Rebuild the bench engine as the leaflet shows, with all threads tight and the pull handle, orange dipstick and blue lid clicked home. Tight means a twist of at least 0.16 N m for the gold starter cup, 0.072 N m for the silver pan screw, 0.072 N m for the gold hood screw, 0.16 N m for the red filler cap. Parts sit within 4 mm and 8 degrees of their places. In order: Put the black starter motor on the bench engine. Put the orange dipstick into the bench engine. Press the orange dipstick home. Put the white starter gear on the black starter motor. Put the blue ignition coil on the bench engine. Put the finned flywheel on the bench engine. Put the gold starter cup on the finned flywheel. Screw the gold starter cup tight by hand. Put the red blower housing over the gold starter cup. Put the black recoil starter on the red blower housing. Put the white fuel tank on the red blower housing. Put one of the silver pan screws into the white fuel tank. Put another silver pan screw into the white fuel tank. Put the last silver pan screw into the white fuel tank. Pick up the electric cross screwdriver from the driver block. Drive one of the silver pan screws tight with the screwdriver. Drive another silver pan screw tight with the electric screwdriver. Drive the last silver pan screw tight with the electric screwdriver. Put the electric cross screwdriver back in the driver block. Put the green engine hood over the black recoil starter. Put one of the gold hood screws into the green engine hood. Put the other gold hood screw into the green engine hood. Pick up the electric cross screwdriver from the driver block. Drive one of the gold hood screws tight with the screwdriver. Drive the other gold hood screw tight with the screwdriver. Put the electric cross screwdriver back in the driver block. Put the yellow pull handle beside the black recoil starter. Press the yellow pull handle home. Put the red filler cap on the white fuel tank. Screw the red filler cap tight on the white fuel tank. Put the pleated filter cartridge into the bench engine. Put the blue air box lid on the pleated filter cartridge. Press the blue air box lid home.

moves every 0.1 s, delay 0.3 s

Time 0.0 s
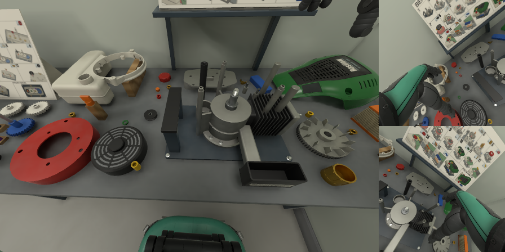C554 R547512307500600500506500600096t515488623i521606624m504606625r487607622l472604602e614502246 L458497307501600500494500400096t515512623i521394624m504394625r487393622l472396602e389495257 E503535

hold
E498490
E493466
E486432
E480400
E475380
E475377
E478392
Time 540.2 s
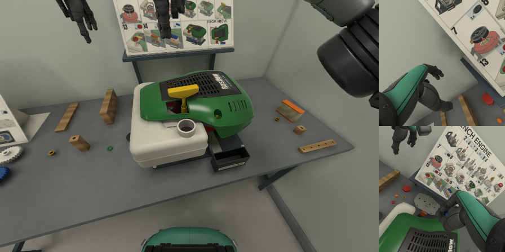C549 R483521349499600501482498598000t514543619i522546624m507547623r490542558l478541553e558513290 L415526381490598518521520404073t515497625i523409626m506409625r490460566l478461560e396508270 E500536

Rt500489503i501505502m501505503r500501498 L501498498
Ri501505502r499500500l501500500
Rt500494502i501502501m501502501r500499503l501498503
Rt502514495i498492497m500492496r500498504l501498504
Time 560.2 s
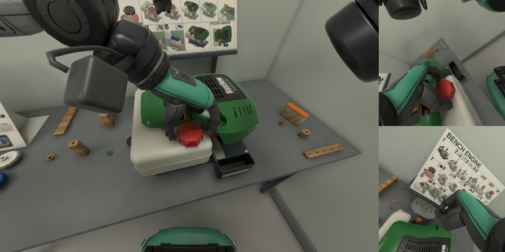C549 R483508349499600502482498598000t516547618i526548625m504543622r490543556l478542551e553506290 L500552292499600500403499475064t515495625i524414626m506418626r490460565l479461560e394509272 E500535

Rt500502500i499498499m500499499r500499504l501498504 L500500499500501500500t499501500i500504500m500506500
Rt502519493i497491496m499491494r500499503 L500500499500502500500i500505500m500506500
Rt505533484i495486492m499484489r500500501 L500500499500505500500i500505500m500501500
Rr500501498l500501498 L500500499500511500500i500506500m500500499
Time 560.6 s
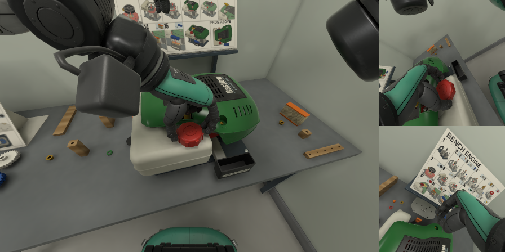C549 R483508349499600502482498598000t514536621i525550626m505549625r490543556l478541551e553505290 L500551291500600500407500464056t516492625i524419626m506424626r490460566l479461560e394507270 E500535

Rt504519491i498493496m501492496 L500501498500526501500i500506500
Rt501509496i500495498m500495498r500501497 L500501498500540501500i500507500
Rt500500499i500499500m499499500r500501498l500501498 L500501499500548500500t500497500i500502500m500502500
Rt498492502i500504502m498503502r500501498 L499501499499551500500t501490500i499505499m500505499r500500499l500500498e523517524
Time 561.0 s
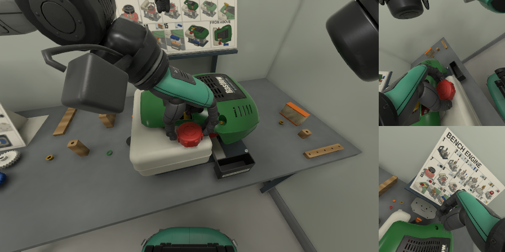C549 R483508349499600502482498598000t514545619i522547624m505546622r490542558l478540553e553505290 L500551291500600500404500472053t515493625i524425626m506426626r490460566l479461560e394509271 E500535

Rt498491502i500504501m500504502 L498501499499551500500t501484499i499508498m500508498r500500497l501500497
Rr500499502l501499502 L498500498500548500500t501483498i499510497m500509497
Rt500501500i499498499m500499499r500498504l501499503 L499500499500532500500t501482498i499513497m500512497r500500497l501499497
Rt502519493i497490496m499490494l501499503 L499500500500513500500r500500497
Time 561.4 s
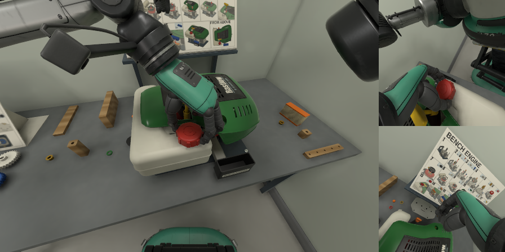C549 R483508349499600502482498598000t515541620i525550626m505547624r490544555l478542550e553506290 L500552291500600500410500544049t515490625i524427626m506426625r490460565l479461559e400517279 E500535

Rt505532484i495483491m498484489r500500501 Ll500500498
Rt505530484i495484492m500485490r500501499l500500499 Lr500500497l500500498
Rt503519490i496488494m501492495r500501497l500501498 Lt501486499i499510498m500509498
Rt502511494i500490496m499495497 Lt501495500i500504500m500503500r500499500l500499500
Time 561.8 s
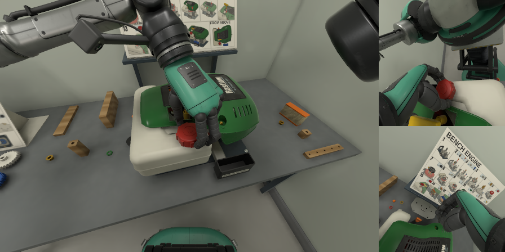C549 R483508349499600502482498598000t515543619i524547624m503545623r490542559l478541553e553506290 L500552290501600499434501575047t515489624i524428625m506427625r491460561l479460555e409521286 E500535

Rt500503498i501494498m499499500r499501498l500501498 L499500501501499501500t500501500i500499500m500499500r500500502l500500501
Rt499494501i501499500m500503502r499501498l500501498 Lt500501500i500499500m500499500
Rt499488503i501503501m502506503r500501498 L499500500t500502500i500498500m500499500
Rm501505503r500500501l501499501 L499500500500498500500t500503500i500498500m500498500
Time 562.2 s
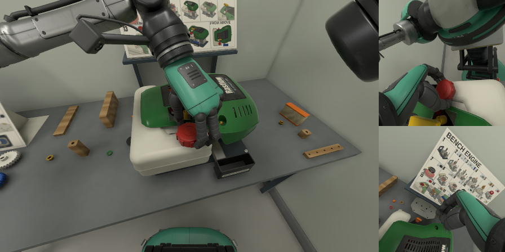C549 R483508349499600502482498598000t515546618i523549625m504544622r490543556l478542551e553506290 L500552290500600499433501575048t515490625i525427626m505427626r491459560l479460554e409521286 E500535

Rr500499503l501498503 L499500500500496500500t500506500i500494500m500494500l501500501
Rt500502500i499498500m500499500r500498504l501498504 L500500501500479500500t500511499i499488499m501486499r500500502l500500502e483493489
Rt502520493i497489496m499490494r500498503 L501500501501459500500t500511499m501488499r499500503
Rt504533484i495482491m499484489r500500501l500500501 L500499501501448499500t500509499m501494499r499500503l500500502
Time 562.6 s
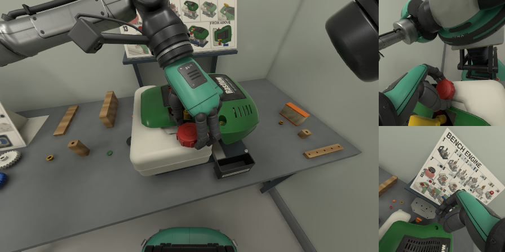C549 R483508349499600502482498598000t514536621i525551626m505549625r490543555l478542550e553506290 L500552290500600500432500573051t515490625i525424626m505424626r491460561l479460555e409521286 E500535

Rt504530483i495484491m500485489r500501499l500501499 L500498501501446499500t500498500i500503500m500503500r500500503l500500503e471480472
Rt503519490i496488494m501492495r500501497l500501498 L501498501501447499500t500493500i500506500r500500502
Rt502511494i500490496m500495497 L501498500501449499500m500505500e489471477
Rt500503498i501495499m499499500r500501498l500501498 L501499500500465499500t500493500i500505500m500505500
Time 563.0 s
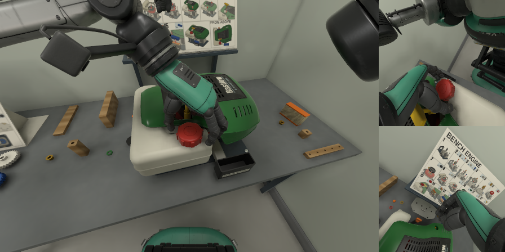C549 R483508349499600502482498598000t514546618i522548625m504544622r490542559l478540553e553505290 L500552291499600500403499524074t515501624i524413625m506412625r490460564l479461557e400517279 E500535

Rt498495501i501499500m499503502r500501498l500501498 Lt500493500i500505500m500505500
Rt498488503i500503501m500505503r500501498 Lt500493500i500505500m500505500
Ri500503501r499500500l501500501 Lt500499500i500505500m500505500
Rr500499503l501499502 Li500504500m500505500
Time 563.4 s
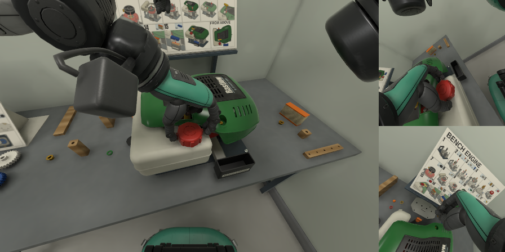C549 R483508349499600502482498598000t516546618i525548625m504545622r490543556l478542551e553506290 L500552291500600500406500467060t515494624i524419625m506418625r490460566l478461559e394507271 E500535

Rt500501500i500499500m501500500r500498504l501498504 L501500500500501500500i500501500m500505500
Rt502519494i497490496m500492495 L500500500500505500500i500499500m500505500
Rt504532485i495482491m499485490l500500501 L500501499500510500500m500505500
Rt504531483i494483491m499484489r500501499l500501499 L500501499500524500500t500496500i500500501m501500500
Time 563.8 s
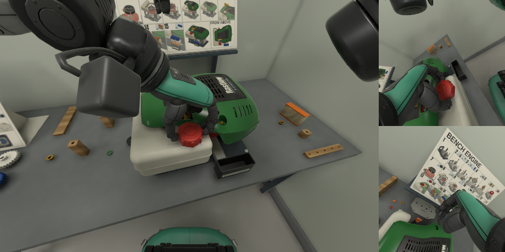C549 R483508349499600502482498598000t514535621i525552626m504549625r490543556l478542551e553505290 L500552291500600500406500465053t515492624i524424625m506424625r490460566l478461559e394507270 E500535

Rt503521488i497487493m499489492r500501497l500501498 L500501499500539500500t500489500i500504500m500503499r500500499l501500499
Rt502514493i500490495m499492495l500501498 L500501499500548500500t500483499i499508499m500506498r500500497l501500497e514522521
Rt500505497i501495498m498497498r500501498l500501498 L500501499500551500500t500480498i499509498m499509497
Rt499497500i503499500m497501501r500501498l500501498 L500501499499551500500t499482498r500500497e530514526
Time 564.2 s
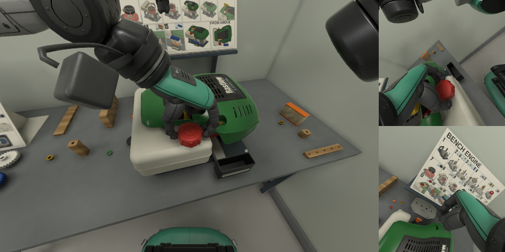C549 R483508349499600502482498598000t515544619i521548625m506546623r490542558l478541553e553506290 L500552291500600500401500490051t516492624i524424626m506427625r490460566l478461559e394510272 E500535

Rt498490502i502503502m498504503r500501498l500501498 L500501499499549501500t499481498i499509498m500511497r500500497l500500498
Rr499500500l501500500 L500500500500534500500l501500498
Rr500499503l501499502 L500500500500515500500r500500497l501499498
Rt501509497i498495498m500495497r500498504l501498504 Lt498481498m500510498r500500497l500499498
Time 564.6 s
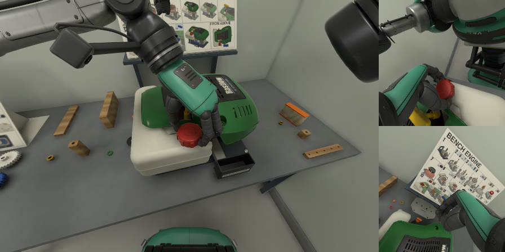C549 R483508349499600502482498598000t515543619i524549625m504547624r490543555l478542550e553506290 L500552291500600500419500558048t516489624i524426625m506427625r490460562l479460557e403519282 E500535

Rt503525490i496488495m500487492r500499503
Rt505534483i495484491m499483488r500500501l500500501 Lr500499498l500500498
Rt504524488i497490494m499489492r500501497l500501498
Rt502515493i498494497m497493495r500501497 Lt499488499i499505499m500506498l500500499
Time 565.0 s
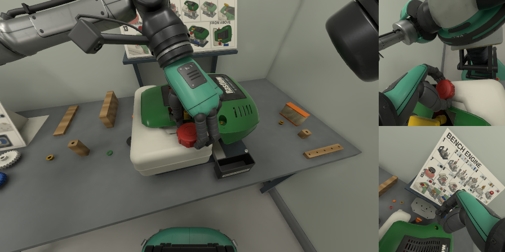C549 R483508349499600502482498598000t514539620i523546624m504548624r490542558l478541553e553505290 L500552290500600500434500575048t516489624i524426625m506427625r490460559l479460554e409521286 E500535

Rt501507497i502496499m497497498l500501498 Lt500498500i500501500m500501500r500501501l500500501
Rt502498500i506499500m499500500r500501498l500501498 L500500501500499500500t500501500i500499500m500499500
Rt500490503i502504502m502504503r500501498 Lt500502500i500499500m500499500
Ri501504501r499500500l501500500 L500500500500499500500t500502500i500498500m500498500
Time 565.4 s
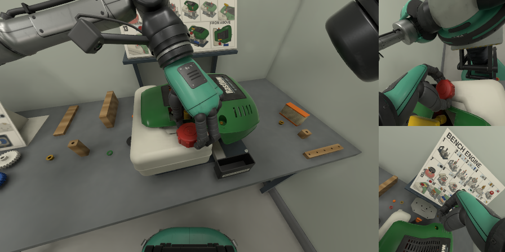C549 R483508349499600502482498598000t513544619i520548625m503547623r490543556l478542551e553506290 L500552290500600500433500574048t516490624i524426625m506427625r490459558l479460552e409520286 E500535

Rr500499503l501499502 Lt500503500i500498500m500498500
Rt502509497i499497499m500495497r500498504l501498504 L501500500500491500500t499507500i499490500m500489500r500500502l500500502
Rt504525489i497490495m499487492r500499503 L501500501500471500500t499509500i499490500m500488500r500500503e480492486
Rt506534482i495485491m499483488r500500501l500500501 L500500501500454500500t498508500m500491500
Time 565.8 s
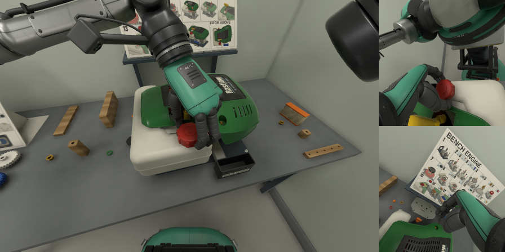C549 R483508349499600502482498598000t513536621i524549625m504550626r490543555l478542550e553506290 L500552290500600500432500574053t516491624i524423625m506424626r490460559l478460553e409520286 E500535

Rt504524488i496489494m498488492r500501497l500501498 L499499501501447499500r500500502l500500502e467482471
Rt502515493i498494497m497493495r500501497 L500499500501447499500t499495500i500505500m500505500r500499505l501501504
Rt501507497i499497499m497497498l500501498 L501498500501447499500t500495500i500505500
Rt500498500i500501501m499501500r500501498l500501498 L501499500500454499500t500495500i500505500m500505500e491474480
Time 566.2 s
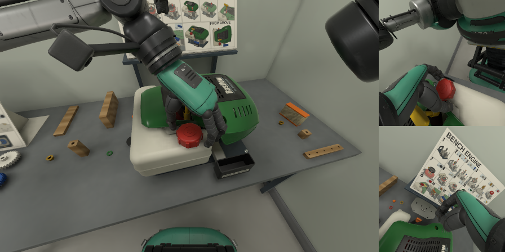C549 R483508349499600502482498598000t515543619i524546624m508547624r490542559l478541553e553506290 L500552291499600500410499544070t515499624i523414625m507413626r490460561l478460555e401518281 E500536

Rt499490503i501504502m501505503r500501498 L501499500500474499500t500495500i500505500m500505500
Rr499500500l501500500 Lt500495500i500505500m500506500
Rr500499503l501499502 Lt500495500i500505500
Rt501507498i498496499m500496498r500498504l501498504 Lt500495500i500505500m500506500
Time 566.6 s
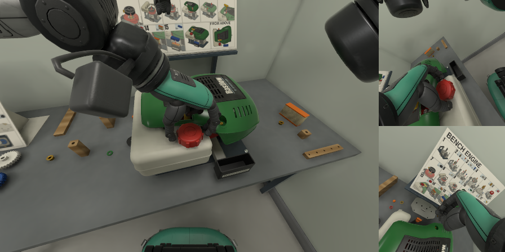C549 R483508349499600502482498598000t515543619i524549625m504547624r490543555l478542550e553506290 L500552292500600500406500467062t515495624i523418625m506418626r491460566l479461559e394508271 E500535

Rt503524490i496488494m500488492 L500499500500501500500t501500500i500505500m500506500
Rt506535482i494482490m499482488r500500501l500500501 Lt500501500i500505500m500501500
Rt505528484i495486492m498486490r500501498l500501498 Li500505500
Rt503519490i496492496m496490494 Lt500494500i500501500m500504499
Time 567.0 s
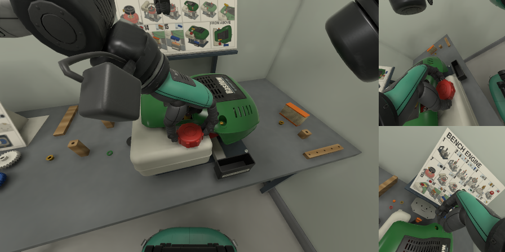C549 R483508349499600502482498598000t514537621i525550626m504550625r490542557l478541552e553506290 L500552291500600500406500465052t515491624i523424625m506424626r491460566l479461559e394507270 E500535

Rt502511494i499494497m497494496r500501498l500501498 Lt500486499i500503499m500507498r499500497l500500498
Rt501502498i501497499m497498499r500501498l500501498 Lt501480498i499507498m500510497
Rt500494501i501502501m497502501r500501498 L500500499500502500500t501481498i499508498l501500497
Rt500490503i501504502m501504503r499501498 L500500499500506500500t501480498i499510498m499511497r500500497
